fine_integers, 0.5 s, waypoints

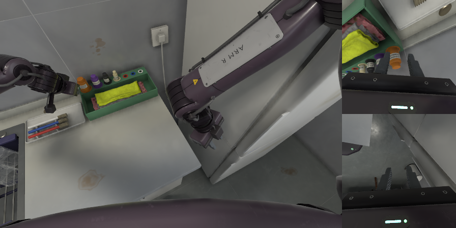R 362 -171 128, -8 -47 -88, 75 -61 26, 32. L 621 400 136, 55 16 -82, 12 96 26, 40. Base. Camera 127 -1 658, 56 -3 -83, -5 -100 0
36238,-17126,12805,24740,10955,-3750,3243,62110,39999,13645,2496,25469,2935,3973,0,0,0

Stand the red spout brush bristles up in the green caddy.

36260,-17130,12807,24742,10956,-3743,3243,59402,41899,13298,6148,26785,5370,3245,0,0,-5
